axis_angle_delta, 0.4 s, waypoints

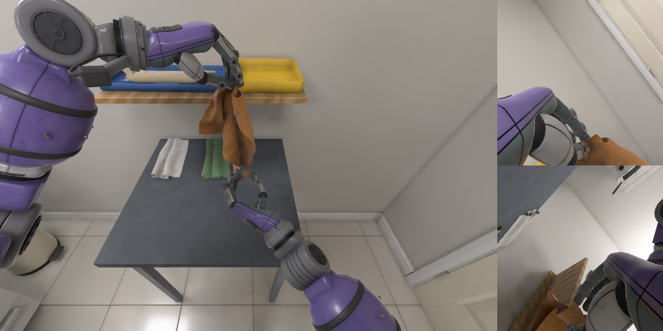R 480 4 207, 96 4 26, -4 100 0, 23, tips 15 29 123, 21 67 125, 4 68 125, -13 69 122. L 516 32 422, 26 -56 -79, -33 71 -62, 0, tips 17 -48 121, 23 -60 126, 4 -53 124, -13 -51 122. Base. Head 0 45. Camera 166 0 561, 71 0 -70, 0 -100 0

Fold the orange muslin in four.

right position: 1.8 0.1 0.4; rotation: 0.08 0.65 0.76 0.2; gripper: 2.8; thumb: 0.0 -0.4 0.1; index: 0.0 0.0 0.1; middle: 0.0 0.0 0.1; ring: 0.0 0.0 0.0
left position: 0.0 0.0 0.0; thumb: 0.1 -1.7 -0.9; index: -0.3 1.8 -0.7; middle: 0.0 0.4 -0.2; ring: 0.0 0.0 0.0
base: 0.0 0.0 0.0
